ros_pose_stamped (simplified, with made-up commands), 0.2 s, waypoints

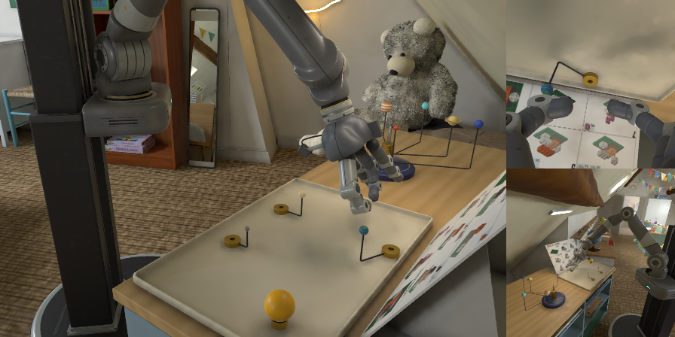R 560 -467 820, 32 -30 -90, 59 80 -6, 42, tips 0 -34 157, 30 124 157, 0 31 160, -30 122 159. Base. Camera 238 -1188 1207, 12 92 -38, 99 -13 0
pose: {position: {x: 0.5603, y: -0.4674, z: 0.8196}, orientation: {x: 0.298, y: 0.927, z: -0.096, w: 0.204}}
gripper: {position: 0.0417}
thumb: {thumb_x: 0.0000, thumb_y: -0.0339, thumb_z: 0.1573}
index: {index_x: 0.0303, index_y: 0.1244, index_z: 0.1573}
middle: {middle_x: 0.0000, middle_y: 0.0311, middle_z: 0.1598}
ring: {ring_x: -0.0303, ring_y: 0.1221, ring_z: 0.1593}
base: {forward: 0.0000, left: 0.0000, turn_left: 0.000}

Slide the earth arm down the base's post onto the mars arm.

pose: {position: {x: 0.5722, y: -0.4773, z: 0.8159}, orientation: {x: 0.299, y: 0.942, z: -0.063, w: 0.142}}
gripper: {position: 0.0419}
thumb: {thumb_x: 0.0000, thumb_y: -0.0338, thumb_z: 0.1574}
index: {index_x: 0.0303, index_y: 0.1244, index_z: 0.1574}
middle: {middle_x: 0.0000, middle_y: 0.0314, middle_z: 0.1599}
ring: {ring_x: -0.0303, ring_y: 0.1249, ring_z: 0.1567}
base: {forward: 0.0001, left: 0.0000, turn_left: 0.000}
